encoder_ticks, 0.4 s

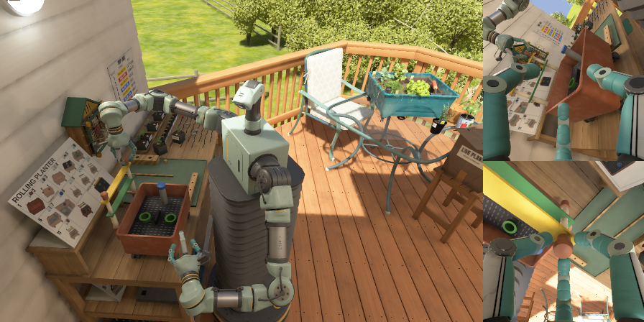R joints 103 47 -87 91 -125 126 -72, 522 -291 1200, 0 2 -100, -31 -95 -2, 34, tips 0 -24 145, 21 12 146, -23 14 145. L joints 17 44 -21 98 -72 91 130, 390 155 1076, -11 -99 0, -86 10 -50, 67, tips 0 42 146, 36 -21 147, -36 -21 146. Torso joints 489. Base. Camera 478 867 1999, -34 -72 -61, -91 42 1
3216,2588,1061,3083,624,3485,1231,34,0,-24,145,21,12,146,-23,14,145,2239,2554,1811,3158,1234,3086,3523,67,0,42,146,36,-21,147,-36,-21,146,489,0,0,2048

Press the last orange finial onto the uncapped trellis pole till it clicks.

3245,2582,1053,3070,628,3509,1221,72,0,-46,147,40,23,146,-40,23,147,2239,2554,1811,3158,1234,3086,3523,67,0,42,146,36,-21,147,-36,-21,146,489,0,0,2048
